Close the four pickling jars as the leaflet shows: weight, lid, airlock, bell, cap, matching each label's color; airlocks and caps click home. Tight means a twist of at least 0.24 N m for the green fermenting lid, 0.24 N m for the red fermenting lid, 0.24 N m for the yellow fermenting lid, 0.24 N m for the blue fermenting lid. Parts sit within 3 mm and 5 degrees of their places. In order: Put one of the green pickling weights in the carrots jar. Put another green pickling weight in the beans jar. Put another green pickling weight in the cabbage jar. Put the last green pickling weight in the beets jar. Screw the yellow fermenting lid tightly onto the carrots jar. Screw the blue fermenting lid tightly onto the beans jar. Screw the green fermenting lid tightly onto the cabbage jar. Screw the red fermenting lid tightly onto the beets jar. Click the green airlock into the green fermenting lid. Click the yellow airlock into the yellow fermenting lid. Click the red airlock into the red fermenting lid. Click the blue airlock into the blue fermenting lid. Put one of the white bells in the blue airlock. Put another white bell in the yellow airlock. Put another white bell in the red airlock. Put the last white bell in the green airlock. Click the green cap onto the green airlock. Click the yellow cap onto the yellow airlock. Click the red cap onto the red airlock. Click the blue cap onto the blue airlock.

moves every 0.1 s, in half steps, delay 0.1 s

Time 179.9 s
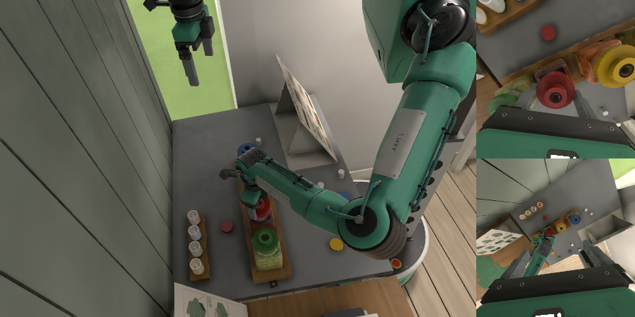C548 R464613424500600500522500598110e511554505 L486728399500600500558500582073e543644331

L498500502500514502500
hold
hold
L502498502500500500500
hold
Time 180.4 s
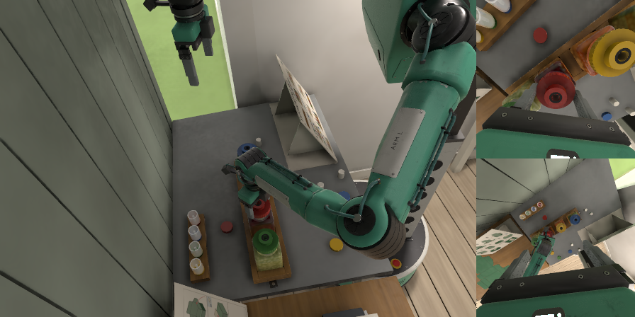C548 R464613424500600500522500598110e511554505 L487728399500600500563500578073e543644331

hold
hold
hold
hold
hold
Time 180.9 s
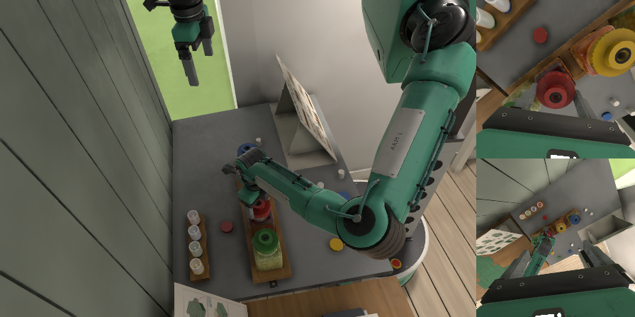C548 R464613424500600500522500598110e511554505 L487728399500600500563500577073e543644331

L502498502500500500500
L502498502500500500515
hold
hold
hold
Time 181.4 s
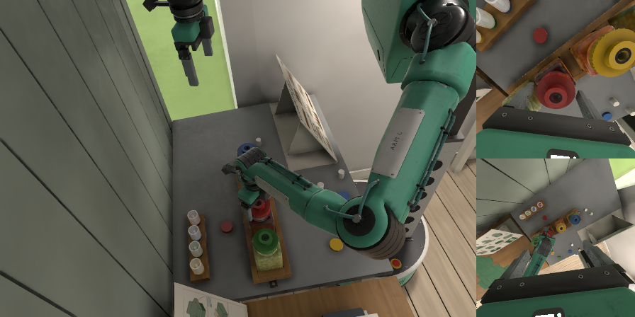C548 R464613424500600500522500598110e511554505 L486728399500600500563500577088e543644331

L504498502500496500500
L502498502500462500500
L500500502498420502500
L500500502498398502500
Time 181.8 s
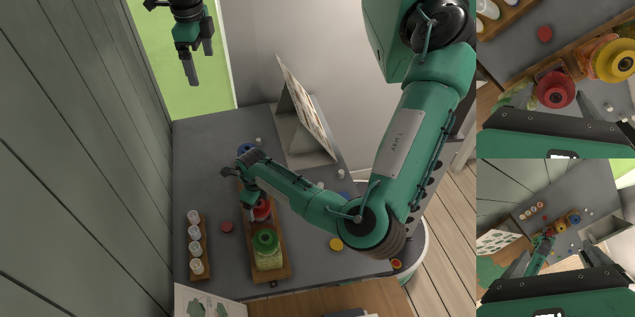C548 R464613424500600500522500598110e511554505 L486728399500600500537500593088e544646331

L500498502500394500500
L502498502500394500500
L502498502500394500500
L502498500500392502500
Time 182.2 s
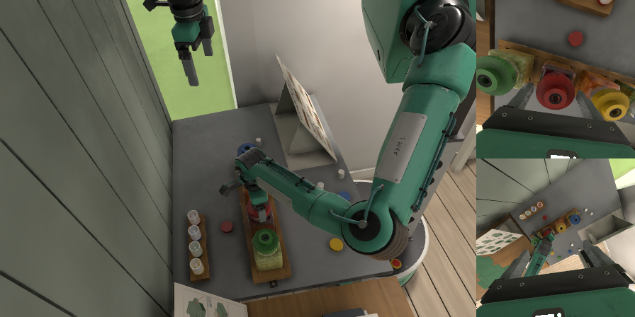C548 R464613424500600500522500598110e511554505 L486728399500600500459500591088e547650332

L502498500500392502500
L504498502500394500500
L502498502500394500500
L502498502500394500500
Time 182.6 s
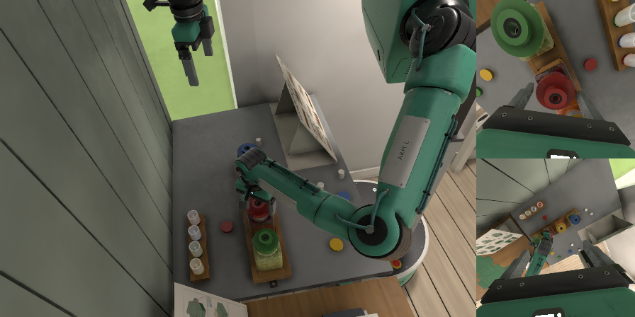C548 R464613424500600500522500598110e511554505 L486728399500600500405500532088e551655333

L502498502500394500500
L502498502498394500500
L502498502498394500500
L504498502500394500500
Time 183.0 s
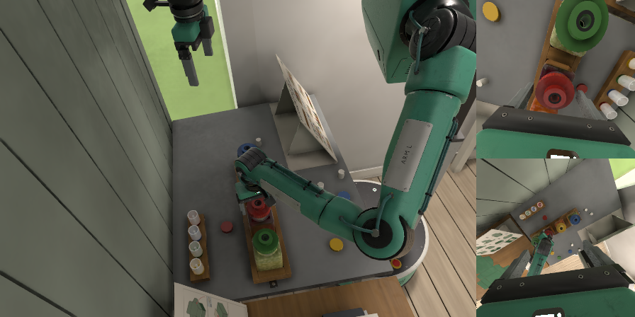C548 R464613424500600500522500598110e511554505 L486728399500600500411500454088e554661336

L502500502500392500500
L502500502500394500500
L502498502498396502500
L504498502498430502500
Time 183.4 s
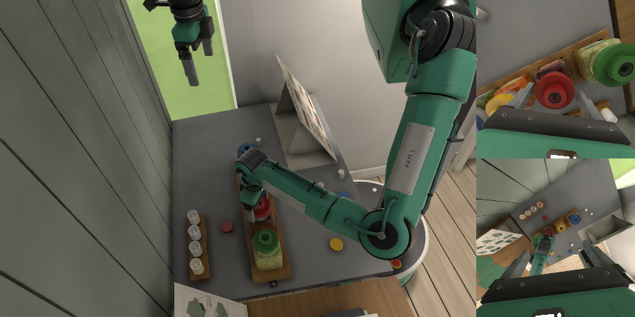C548 R464613424500600500522500598110e511554505 L486728399500600500472500404088e559668340

L504498502500474500500
hold
L500498502500500500500
L502498502500500500472
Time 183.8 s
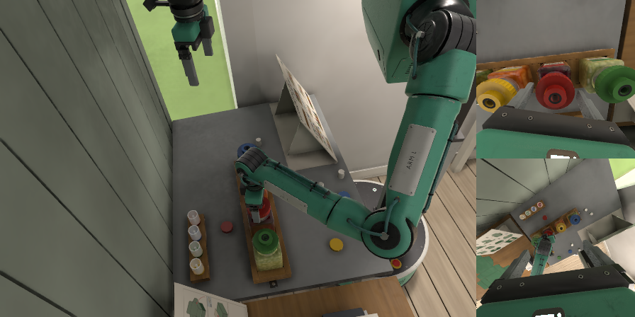C548 R464613424500600500522500598110e511554505 L486728399500600500484500401088e559669341

hold
hold
hold
L502500500
L502502500
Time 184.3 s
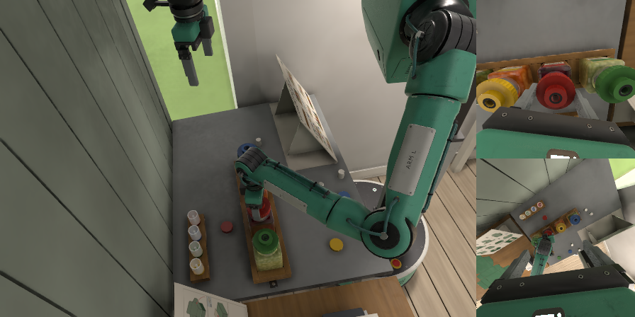C548 R464613424500600500522500598110e511554505 L486728399500600500484500401073e559669341

hold
L502504500
L502504500500502500500
L502502500500532500500
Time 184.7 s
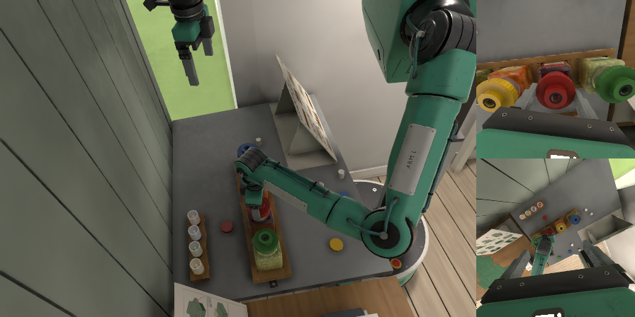C548 R464613424500600500522500598110e511554505 L486728399500600500483500401073e559669341

L502502500500568500500
L502502500500586500500
L502502500500592500500
L502502500500592500500
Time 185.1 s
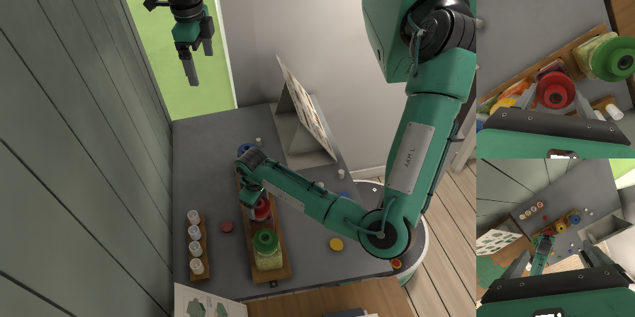C548 R464613424500600500522500598110e511555505 L486729399500600500432500427073e556664338

L502502500500592500500
L502502500500592500500
L502502500500592500500
L500502500500592500500
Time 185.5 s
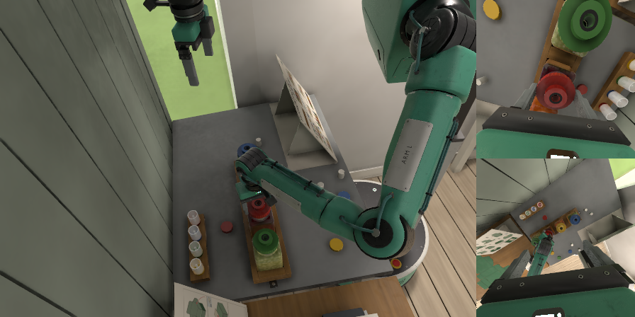C548 R464613424500600500522500598110e511554505 L486729399500600500401500487073e553659335

L500502500500592500500
L500502500500592500500
L500500500500592500500
L500500500500592500500
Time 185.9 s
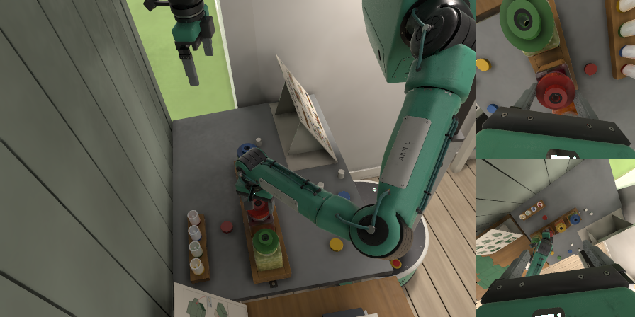C548 R464613424500600500522500598110e511554505 L486729399500600500411500546073e550655334

L500502500498594500500
L500502500498594500500
L500500500498592500500
L500500500498592500500
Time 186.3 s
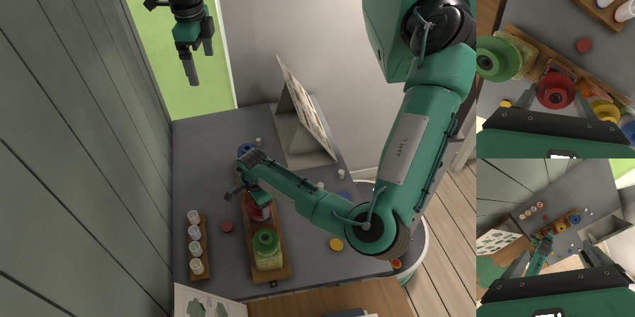C548 R464613424500600500522500598110e511554505 L486729399500600500469500595073e547650332

L500500500498592500500
L500502500498582500500
L500502500498564500500
L500502500498542500500
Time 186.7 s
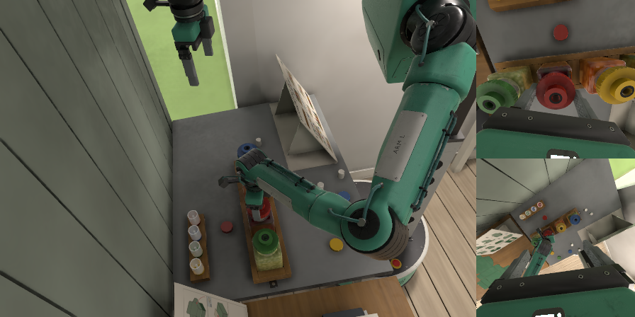C548 R464613424500600500522500598110e511554505 L487729399500600501527499596073e545647331

L500502500498520500500
hold
hold
L502498502500500500515
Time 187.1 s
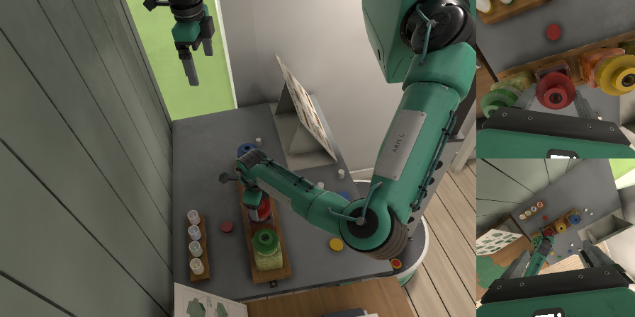C548 R464613424500600500522500598110e511554505 L487729399500600501534499594073e545647331

hold
hold
hold
L502488502498502500500
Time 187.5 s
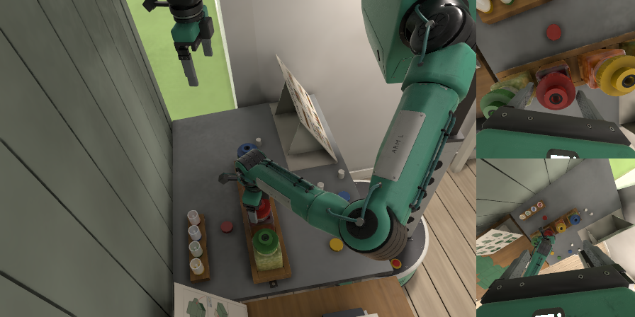C548 R463613424500600500522500598110e511554505 L486729399500600501533499594088e545647331

L500472502498504500500
L490460498498496500500
L470458489500478500500
L447472478500460500500
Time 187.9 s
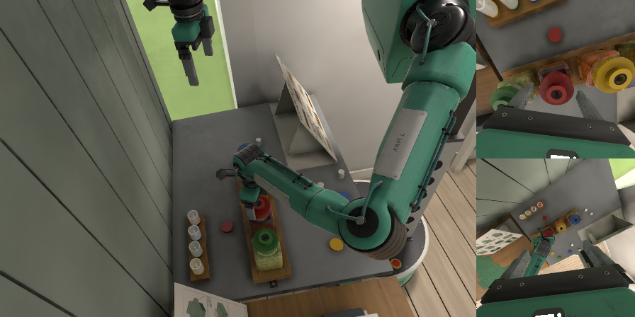C548 R464613424500600500522500598110e511554505 L483722398500600500528500596088e544644331

L425496470500446502500
L413516465500438500500
L409524461500434500500
L409526463500434502500
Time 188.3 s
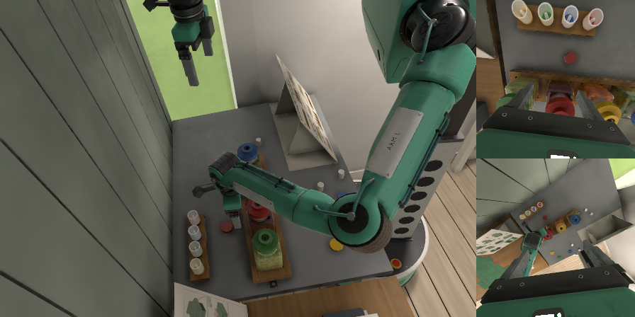C548 R464613424500600500522500598110e511554505 L464725390501600500483500599088e538647336

L411528463498434502500
L411528463498434502500
L411528463500436502500
L417528466500440502500
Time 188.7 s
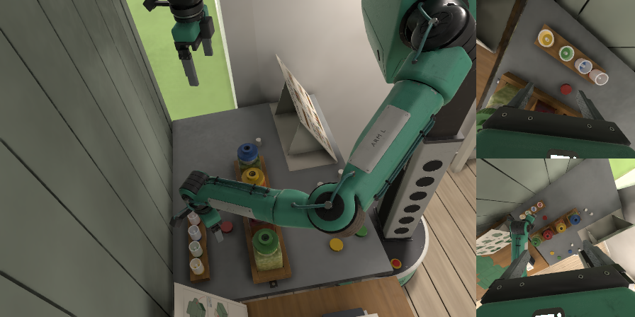C548 R464613424500600500522500598110e511554506 L444731382501600501438500578088e528651348

L429524472498448502500
L451522481498460502500
L478520491498474502500
L496518498498488502500
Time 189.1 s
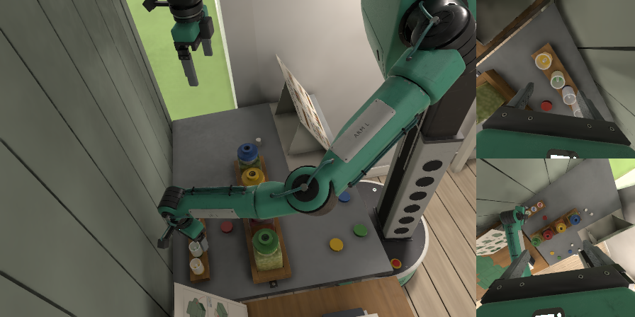C548 R463613424500600500522500598110e511554506 L433737377501600501417500556088e520652360

L502508500498496502500
hold
hold
hold
L504496502500500500460
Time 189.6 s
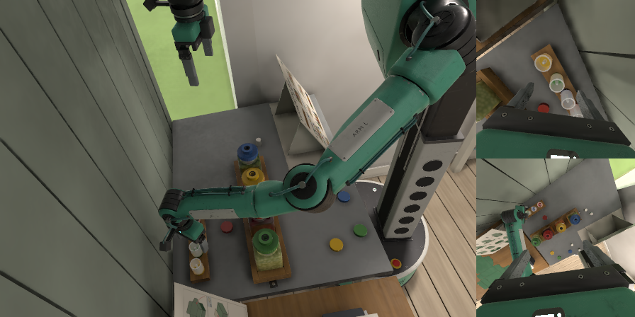C548 R464613424500600500522500598110e511554505 L432739377500600500416500554088e520653361

L504496502
hold
hold
L502500504
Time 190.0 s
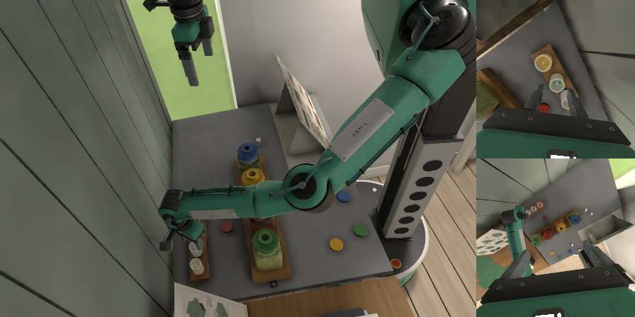C548 R464613424500600500522500598110e511554505 L433739377500600500416500554048e520653361

L500504506
L498510506
L500522502
L502532502
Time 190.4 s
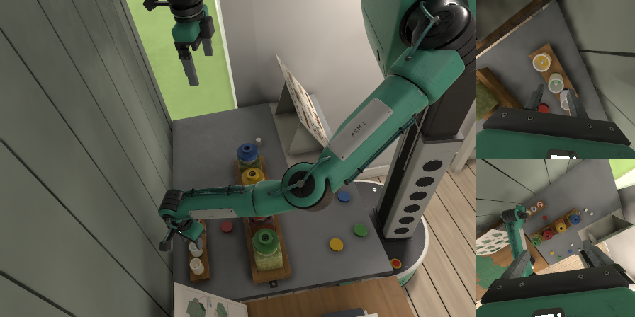C548 R464613424500600500522500598110e511554505 L432741377500600500416500554048e519654364

L504536502
L504530502
L504522502
L504514502
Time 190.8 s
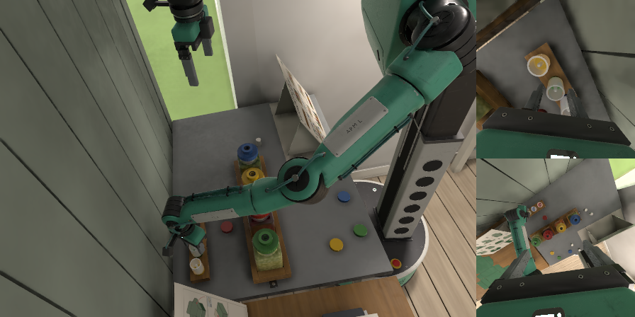C548 R464613424500600500522500598110e511554505 L432749377501600500416500554048e517656370

hold
hold
hold
hold
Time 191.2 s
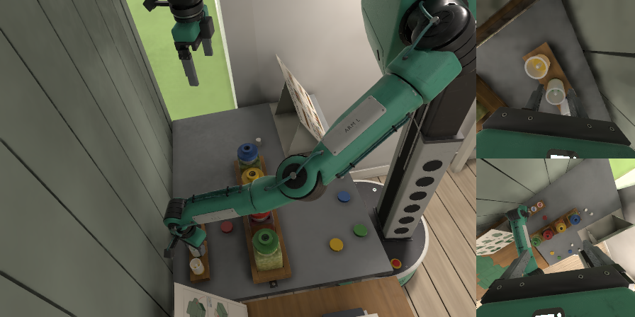C548 R464613424500600500522500598110e511554505 L432750377500600500416500554048e517656371

hold
hold
hold
L504494502
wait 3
L504496502500500500460
L504496502500500502460
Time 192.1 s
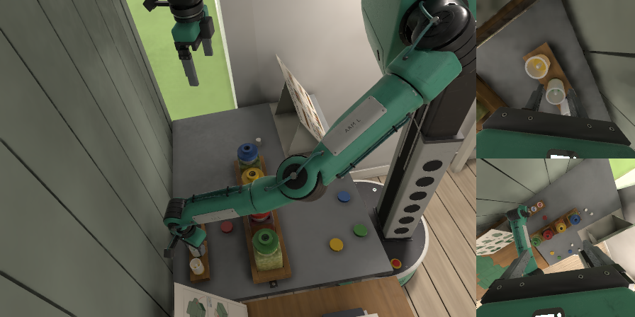C548 R464613424500600500522500598110e511554505 L432750377500600500416500554048e517656371

L504496502500500502462
hold
L504486502
L504466504
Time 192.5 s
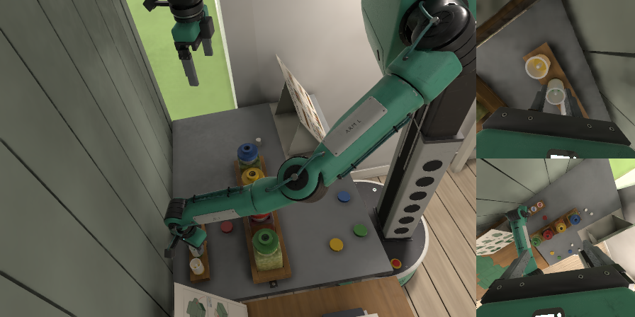C548 R464613424500600500522500598110e511554505 L432750377500600500416500554035e518656369

L516446500
L546436495e536484419
L574432492
L592428491
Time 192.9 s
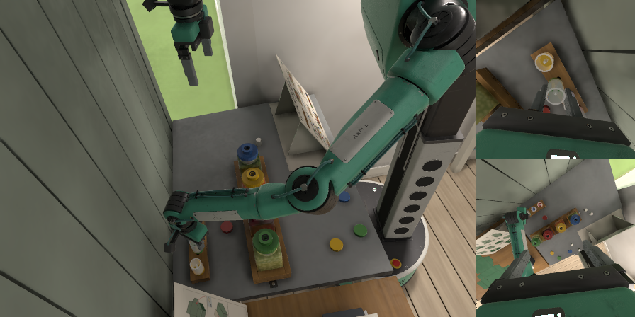C548 R463613424500600500522500598110e511554505 L438739377499600499416500554035e527653351

L598426489
L598426491
L598424491
L598424491
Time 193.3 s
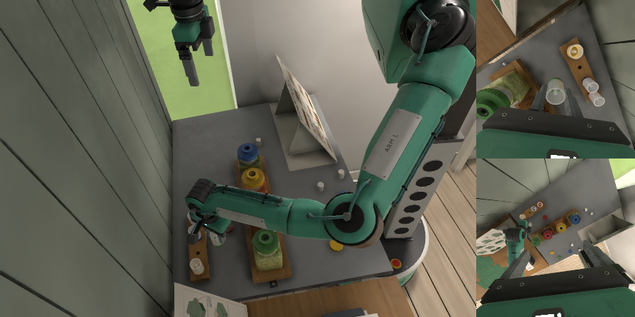C548 R464613424500600500522500598110e511554506 L459723374499600500416499554035e544646332

L600426489
L602428489
L596438491
L584456492
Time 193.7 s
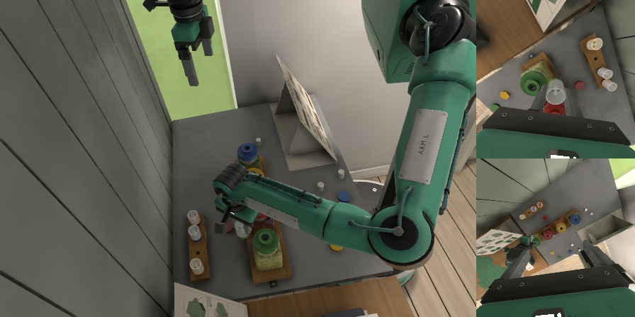C548 R464613424500600500522500598110e511554506 L480708371499600500416499554035e559635318

L562482494
L532508499
L510518500
L502512502
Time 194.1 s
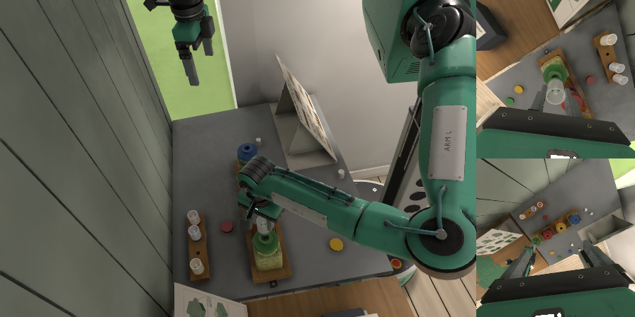C548 R464613424500600500522500598110e511554506 L491706370500600500416500554035e564631315

L502502502
hold
hold
L504502502
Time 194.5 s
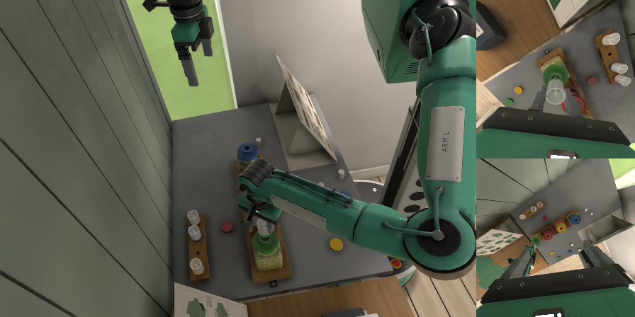C548 R464613424500600500522500598110e511554506 L491707370500600500416500554035e565631315

L502508500
L502512500
L502510502
L502510502
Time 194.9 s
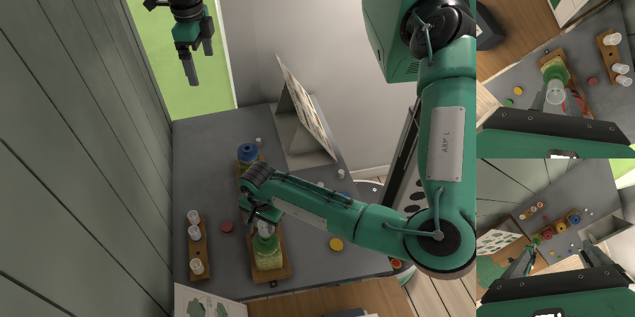C548 R464613424500600500522500598110e511554506 L491709369500600500416500554035e564632316

L502510502
L502506502
hold
hold
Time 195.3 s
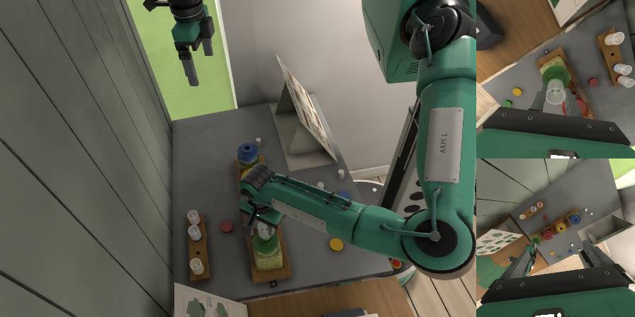C548 R464613424500600500522500598110e511554506 L491711370500600500416500554035e564633316

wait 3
L502498502
hold
hold
L502508502
L502518502
L502522500
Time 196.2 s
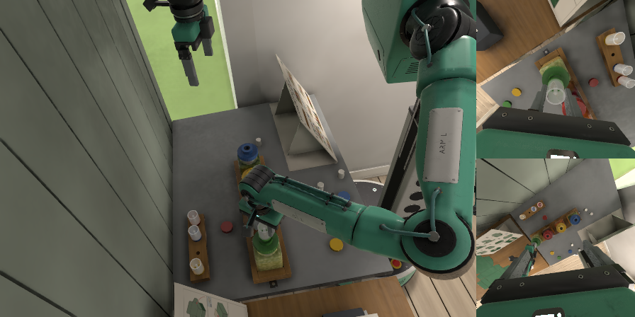C548 R464613424500600500522500598110e511554506 L491713370500600500416500554035e564634316

L502520500e494506504
L502516502e492504504
L504518502
hold
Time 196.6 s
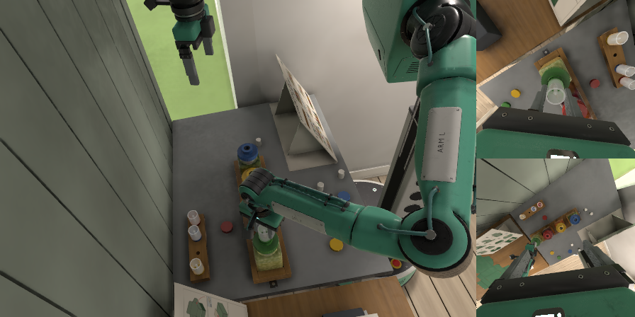C548 R464613425500600500522500598110e511554505 L490715369500600500416500554035e563634317

hold
L504510500
L504504500
L504498502
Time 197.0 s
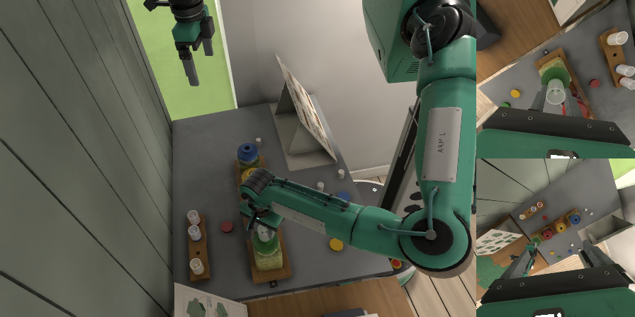C548 R464613424500600500522500598110e511555505 L490715369500600500416500554035e563634317

L504496502
L504494502
hold
hold
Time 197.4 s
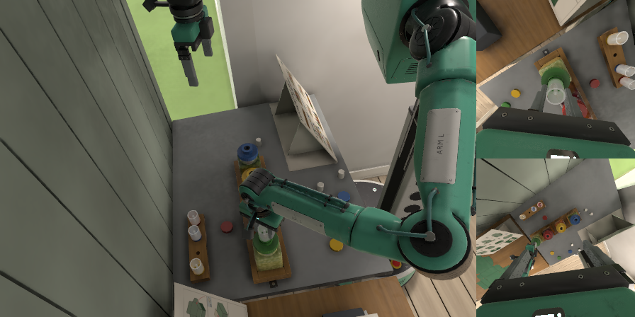C548 R464613424500600500522500598110e511554506 L491715369500600500416500554035e564634316

hold
L502496502
hold
hold
L504496502
L504496502500500500513
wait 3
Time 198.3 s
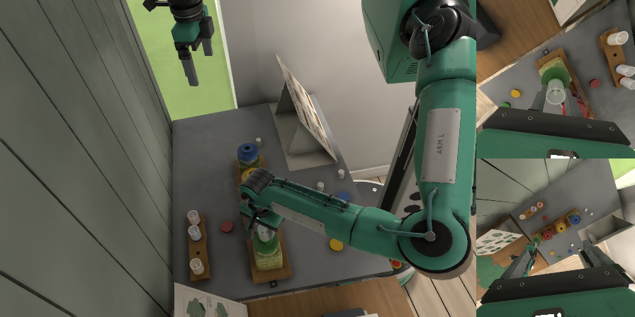C548 R464613424500600500522500598110e511554506 L491715369500600500416500554035e564634316

hold
hold
hold
L502480502
